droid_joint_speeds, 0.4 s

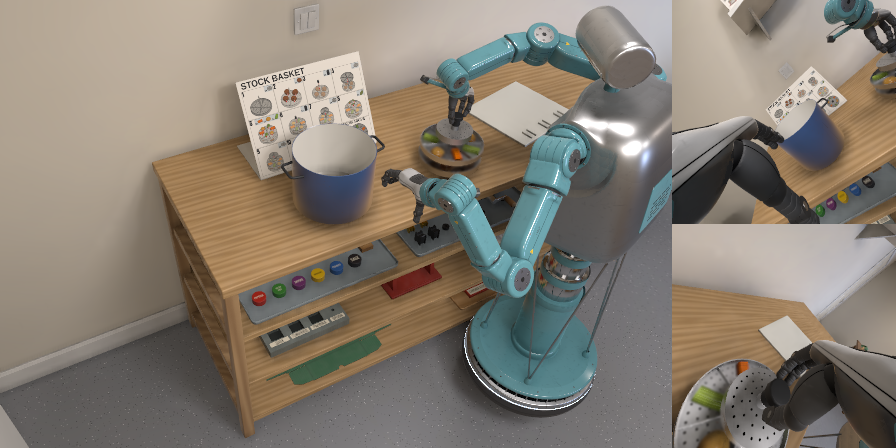R joints 109 -18 -106 58 98 -115 159, 466 32 1014, 0 0 -100, 4 -100 0, 42, tips 15 18 125, 24 75 125, 6 76 125. L joints -13 44 80 122 90 -97 -19, 292 521 1092, 34 -6 -94, -92 16 -34, 96, tips 15 12 123, 21 -106 124, 4 -106 125. Torso joints 299. Base. Camera -350 1477 2128, 47 -53 -70, -72 -69 3

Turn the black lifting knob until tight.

[-0.06, 0.57, 0.28, 1.30, -1.01, 0.38, -1.18, 0.56, 0.000, 0.000, 0.000, 0.000, 0.000, 0.000, 0.000, 0.000, 0.000, 0.00, 0.00, 0.00, 0.00, 0.00, 0.00, -0.01, 0.00, 0.000, 0.000, 0.000, 0.000, 0.000, 0.000, 0.000, 0.000, 0.000, 0.002, 0.000, 0.000, 0.000]
